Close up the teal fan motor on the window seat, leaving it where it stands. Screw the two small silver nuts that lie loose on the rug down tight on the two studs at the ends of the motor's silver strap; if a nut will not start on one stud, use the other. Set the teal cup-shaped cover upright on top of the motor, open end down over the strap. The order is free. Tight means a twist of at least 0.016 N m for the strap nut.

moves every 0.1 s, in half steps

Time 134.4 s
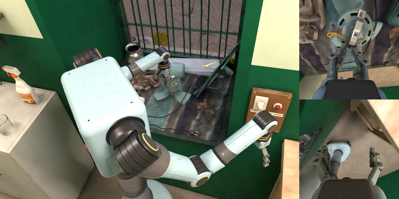C547 R587774412499600500545500411104e520743379 L492802560500600500589500454016e426742514

L508500498500404500500
L506500500499406498500
L504498499499440498500
L501498497500478500493
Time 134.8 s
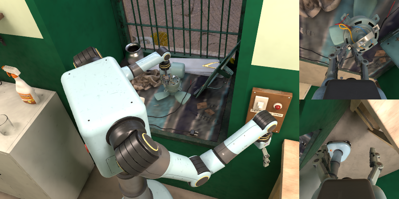C547 R587774412499600500545500411104e520743379 L493802560500600500600500506015e427742514

hold
L500500500500506500500
L496500501500540500500
L494500502500576500500
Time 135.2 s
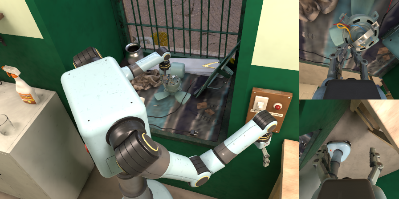C547 R587774412499600500545500411104e520743379 L492802560500600500599500487010e427742514

L494500502502596499500
L495500504502594499500
L497500503500562500500
L499500503500518500506
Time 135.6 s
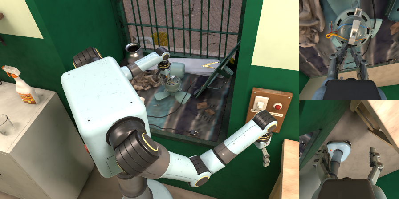C547 R586774412499600500545500411104e520743379 L491802560500600500579500439010e426742514

L504500499500464500500
L508500498500422500500
L507498496500404500500
L506498498500406500500
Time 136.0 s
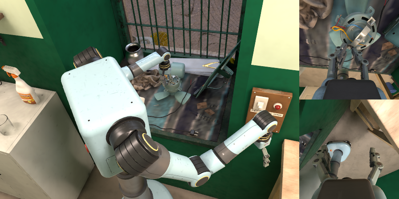C547 R587774412499600500545500411104e520743379 L493802560500600500599500488016e427742514

L504500499500440500500
L502500499
hold
L500498500499500498500
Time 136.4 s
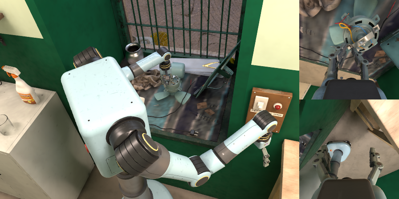C547 R587774412499600500545500411104e520743379 L493802560500600500600500506016e428742514

hold
L498500501500500500500
hold
L498500501
